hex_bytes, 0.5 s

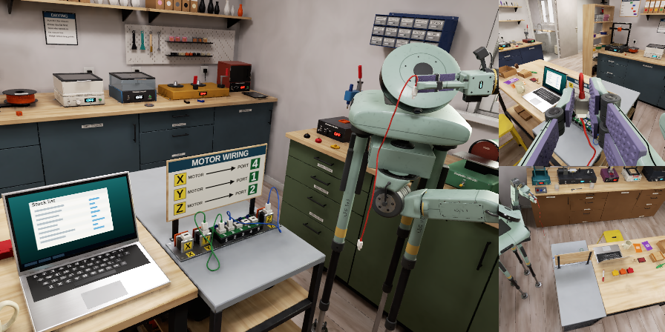R 464 129 965, -96 17 23, 23 0 97, 17. Base. Camera 704, 3 38 92, 100 -9 0

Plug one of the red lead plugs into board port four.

8147F088A800800800FEF800800800
